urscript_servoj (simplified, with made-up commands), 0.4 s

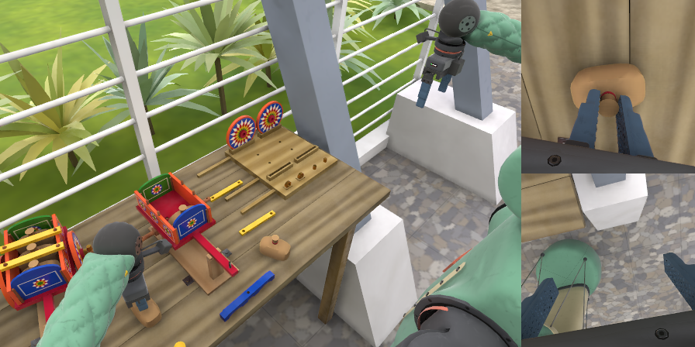R joints 127 86 -96 134 -66 110 -128, 450 -438 302, 0 0 -100, 0 -100 0, 110. L joints 99 76 -104 122 -91 85 -61, 613 429 40, 0 0 -100, -96 28 0, 19. Torso joints 552. Base. Camera 103 526 833, 54 -50 -67, -68 -73 0
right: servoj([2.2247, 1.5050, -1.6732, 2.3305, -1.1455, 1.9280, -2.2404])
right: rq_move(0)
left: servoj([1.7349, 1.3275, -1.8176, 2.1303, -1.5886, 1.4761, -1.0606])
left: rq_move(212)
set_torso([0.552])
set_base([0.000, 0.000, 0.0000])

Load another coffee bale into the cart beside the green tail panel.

left: servoj([1.7412, 1.3284, -1.8097, 2.1315, -1.5800, 1.4875, -1.0608])
left: rq_move(255)
set_base([0.000, 0.000, -0.0001])
